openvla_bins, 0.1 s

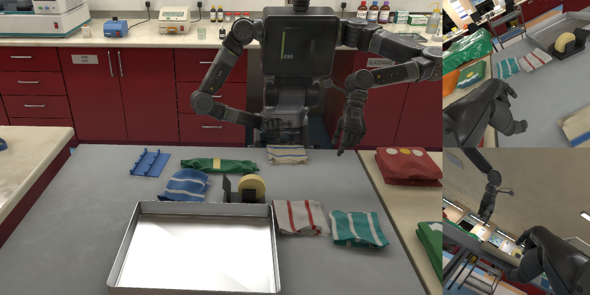R 230 -29 1452, 11 74 -66, -1 -66 -75, 38, tips 15 10 124, 15 83 125, 7 44 74, -10 40 66, -21 39 60. L 379 -3 1227, -26 83 50, 4 -51 86, 36, tips 15 -12 124, 15 -82 125, 6 -44 74, -10 -40 66, -22 -39 59. Base. Camera 1520, 0 -86 -51

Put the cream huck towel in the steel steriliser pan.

128 128 127 128 128 128 102 128 128 128 128 128 128 128 128 128 128 128 128 128 128 128 128 128 128 128 128 128 97 128 128 128 128 128 128 128 128 128 128 128 128 128 128 128 128 128 128
